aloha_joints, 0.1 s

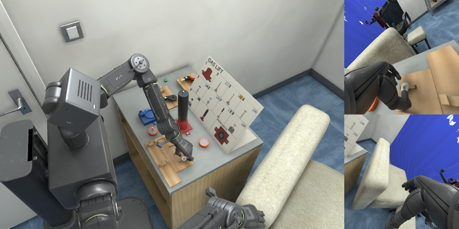R joints -4 133 -1 123 97 -33 46, 466 -326 1046, 0 0 -100, 100 0 0, 81, tips 13 -10 103, 18 89 104, 3 90 105, -11 90 102, -24 88 86. L joints 88 43 -127 117 30 -31 62, 436 87 765, 0 0 -100, -67 75 0, 17, tips 14 -18 90, 14 -60 92, 5 -36 62, -8 -34 56, -18 -33 50. Torso joints 672. Base. Camera 191 -519 1865, 19 61 -77, 95 -31 -1
[1.544, 0.743, -2.214, 2.035, 0.526, -0.532, 1.079, 0.22, 0.014, -0.018, 0.090, 0.014, -0.060, 0.092, 0.005, -0.036, 0.062, -0.008, -0.034, 0.056, -0.018, -0.033, 0.050, -0.078, 2.326, -0.012, 2.149, 1.692, -0.572, 0.804, 1.00, 0.013, -0.010, 0.103, 0.018, 0.089, 0.104, 0.003, 0.090, 0.105, -0.011, 0.090, 0.102, -0.024, 0.088, 0.086, 0.672, 0.000, 0.000, 0.000]

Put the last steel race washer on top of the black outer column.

[1.527, 0.731, -2.217, 2.007, 0.527, -0.518, 1.076, 0.22, 0.014, -0.018, 0.090, 0.013, -0.060, 0.092, 0.005, -0.036, 0.062, -0.008, -0.034, 0.056, -0.018, -0.033, 0.050, -0.079, 2.326, -0.012, 2.149, 1.692, -0.572, 0.804, 1.00, 0.013, -0.010, 0.103, 0.018, 0.089, 0.104, 0.003, 0.090, 0.105, -0.011, 0.090, 0.102, -0.024, 0.088, 0.086, 0.672, 0.000, 0.000, -0.001]
